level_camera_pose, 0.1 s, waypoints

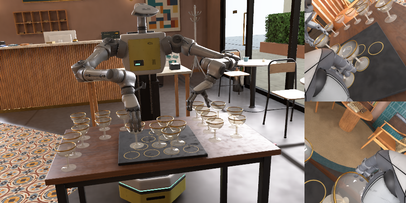R -104 448 1191, 0 100 1, 21 1 -98, 81, tips 11 4 134, 25 100 135, 7 101 135, -11 96 131. L 232 448 1425, 0 100 -3, 94 1 33, 103, tips 9 9 133, 25 -110 136, 7 -111 135, -11 -111 131. Base. Camera 609, -2 27 96, 100 6 0
R474612548500600501521501402081t500500500i500500500m500500500r500500500 L558612606500600497594501533103t500500500i500500500m500500500r500500500 B500500500

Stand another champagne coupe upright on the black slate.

R486610547500600500522500402066t498517500i500489501m500493500r500498500 L571613623500600499593501536103m500499500
